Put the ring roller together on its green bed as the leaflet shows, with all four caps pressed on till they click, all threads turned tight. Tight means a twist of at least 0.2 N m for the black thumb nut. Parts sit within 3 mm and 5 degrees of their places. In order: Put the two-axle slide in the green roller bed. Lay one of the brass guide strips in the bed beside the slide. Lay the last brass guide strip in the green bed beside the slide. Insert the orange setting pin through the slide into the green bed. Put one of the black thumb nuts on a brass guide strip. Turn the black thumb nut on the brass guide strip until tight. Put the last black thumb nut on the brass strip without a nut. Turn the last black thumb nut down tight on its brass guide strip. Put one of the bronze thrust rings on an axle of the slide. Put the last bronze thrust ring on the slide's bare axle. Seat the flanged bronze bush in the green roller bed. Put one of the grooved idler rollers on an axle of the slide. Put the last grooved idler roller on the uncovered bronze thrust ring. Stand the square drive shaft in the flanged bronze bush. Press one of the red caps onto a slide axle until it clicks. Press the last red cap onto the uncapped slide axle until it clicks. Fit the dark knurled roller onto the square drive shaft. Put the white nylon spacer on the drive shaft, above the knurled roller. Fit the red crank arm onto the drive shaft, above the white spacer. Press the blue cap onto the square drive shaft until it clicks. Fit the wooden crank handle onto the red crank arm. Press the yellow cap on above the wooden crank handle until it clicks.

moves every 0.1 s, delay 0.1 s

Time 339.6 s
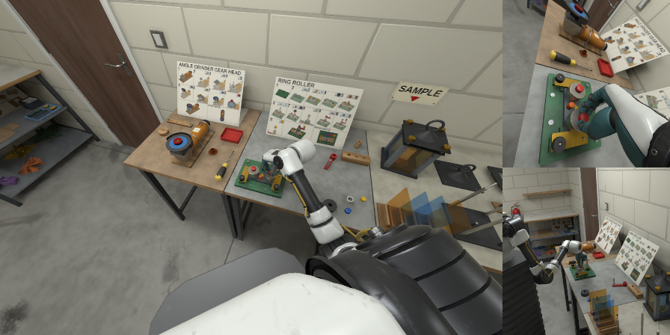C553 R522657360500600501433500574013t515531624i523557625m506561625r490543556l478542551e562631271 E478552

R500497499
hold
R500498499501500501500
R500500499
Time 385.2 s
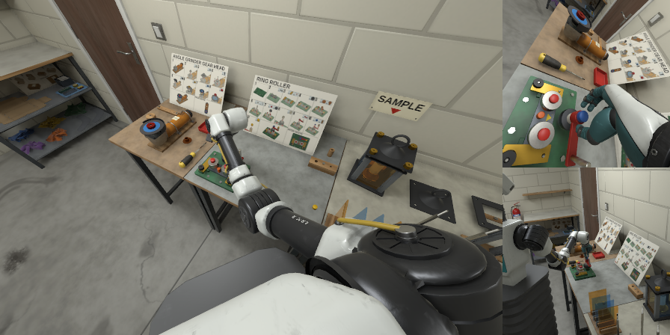C553 R473643386509600502434505575042t515519624i525575625m506576625r490541560l478540554e508612295 E478552

R522450500501505500500m500498501r500501504l501499504
R539453502501509501500m500496500
R553463504500513501500r500501503l501499503
R561475505500514501500r500500502
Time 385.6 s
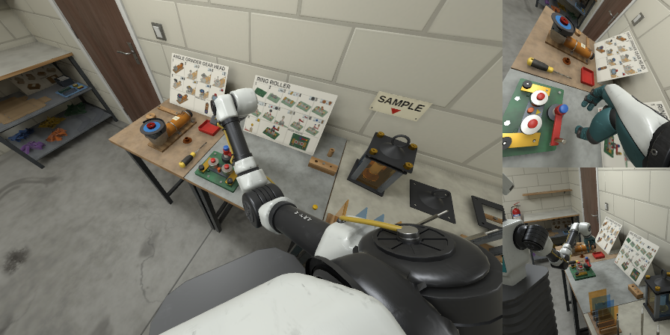C553 R490625388508600501445503583040t515519625i524574625m506574625r490542564l479539559e514612300 E478552

R565485505500515500500
R566491504500516500500r500499501
R565494504500516501500r500499501
R566496504500517501500
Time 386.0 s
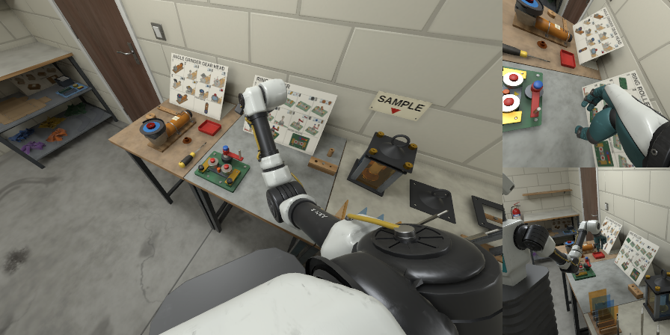C553 R513622390507600500461502592040t515519625i524574625m506574625r490541565l479539559e532615303 E478552

R566496505500518501500
R566498504500519500500
R567501504501521500500
R566504503501523501500
